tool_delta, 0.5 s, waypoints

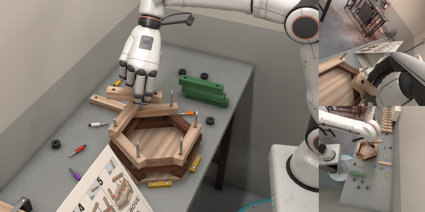R -48 738 910, -17 98 0, -10 -2 -99, 23, tips 22 43 176, 33 89 177, 10 88 178, -14 61 80, -31 59 72. Base. Camera 969, 0 65 76, 100 0 0

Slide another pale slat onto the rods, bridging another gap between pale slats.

R592618517493502477485t503538486i497482494m498479491r500500500l501500500 B500500500
